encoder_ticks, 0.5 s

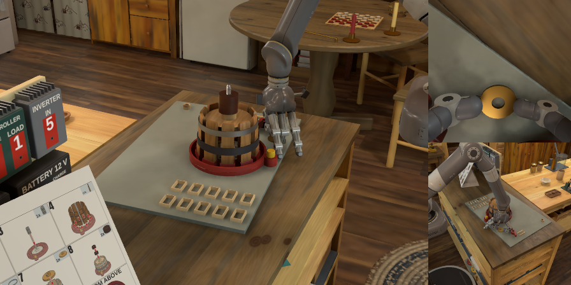R joints 13 44 2 113 -8 28 -146, 532 -87 16, -2 3 -100, -62 78 3, 35, tips 0 -32 157, 30 117 163, 0 26 160, -30 117 163. Torso joints 841. Base. Camera 79 1393 806, 36 -81 -46, -91 -41 1
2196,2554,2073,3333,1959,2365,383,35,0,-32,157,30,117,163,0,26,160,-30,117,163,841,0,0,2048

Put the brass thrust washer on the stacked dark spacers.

2189,2529,2065,3339,1969,2387,366,19,0,-29,156,30,105,172,0,20,158,-30,107,170,842,0,0,2048
